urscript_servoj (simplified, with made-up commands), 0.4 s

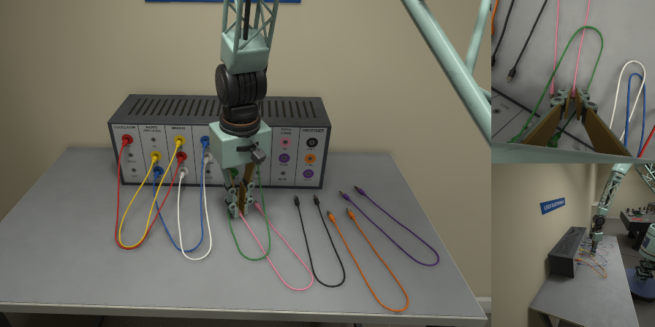R joints -24 50 113 0 14 -4, 691 291 26, 4 2 -100, -46 89 0, 12. Torso joints 236. Base. Camera -8 254 619, 84 2 -55, 3 -100 0
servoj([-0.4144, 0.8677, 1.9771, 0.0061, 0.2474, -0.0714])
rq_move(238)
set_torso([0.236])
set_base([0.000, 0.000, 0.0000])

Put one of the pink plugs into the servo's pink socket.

servoj([-0.3824, 0.8277, 1.9701, 0.0072, 0.2925, -0.0998])
rq_move(255)
set_base([0.000, 0.000, -0.0003])
